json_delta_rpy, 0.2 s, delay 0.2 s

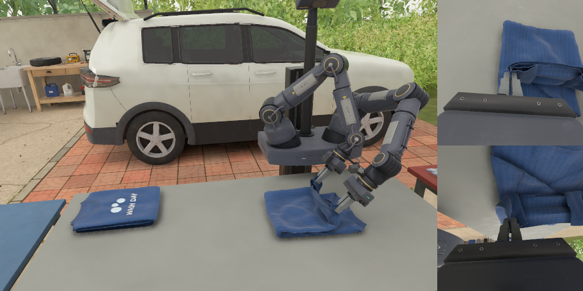R 334 -69 96, 3 -65 -76, 100 1 4, 4. L 550 -81 95, -8 -65 -76, -100 7 5, 4. Base. Camera 1459 -561 747, -92 6 -38, 9 99 -5

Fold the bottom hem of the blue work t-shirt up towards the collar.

{"right": {"position": {"x": 0.5, "y": 7.6, "z": -12.6}, "rotation": {"roll": -2.4, "pitch": 0.1, "yaw": -0.1}, "grip": 0.00}, "left": {"position": {"x": 0.3, "y": 7.8, "z": -11.7}, "rotation": {"roll": -2.5, "pitch": -0.1, "yaw": 0.0}, "grip": 0.00}}
